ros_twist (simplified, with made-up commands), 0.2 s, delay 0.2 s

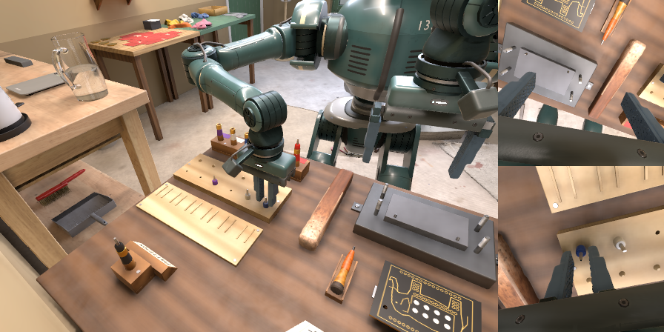R 472 -195 37, 0 0 -100, -22 -98 0, 20. L 479 42 200, 0 0 -100, 0 -100 0, 110. Base. Camera 870 -54 455, -72 -32 -61, -37 93 -5

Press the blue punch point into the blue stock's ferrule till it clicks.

right_twist: {linear: {x: 0.000, y: 0.000, z: 0.000}, angular: {x: -0.01, y: 0.01, z: 0.00}}
right_gripper: {position: 0.000}
left_twist: {linear: {x: 0.000, y: 0.000, z: 0.000}, angular: {x: 0.00, y: 0.00, z: 0.00}}
left_gripper: {position: 0.110}
cmd_vel: {linear: {x: 0.000, y: 0.000}, angular: {z: 0.00}}
